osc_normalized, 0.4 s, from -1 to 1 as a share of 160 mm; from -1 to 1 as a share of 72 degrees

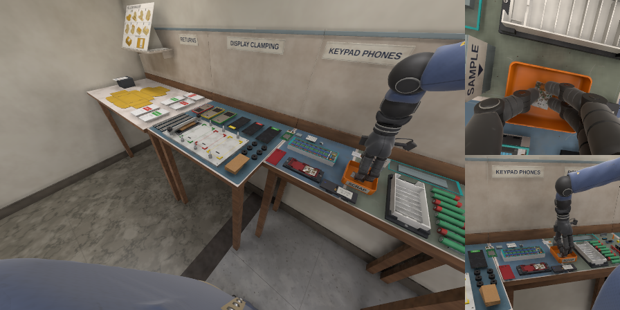R 736 -164 29, -3 -12 -99, -100 -1 3, 11, tips 0 -17 176, 15 13 176, -15 20 179. Camera 127 41 471, 64 41 -65, 53 -85 -1

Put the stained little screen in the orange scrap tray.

[-0.002, 0.001, -0.001, 0.000, 0.000, 0.000, 0.73, 0.000, -0.050, 0.013, 0.000, 0.038, 0.007, 0.000, 0.037, 0.012]
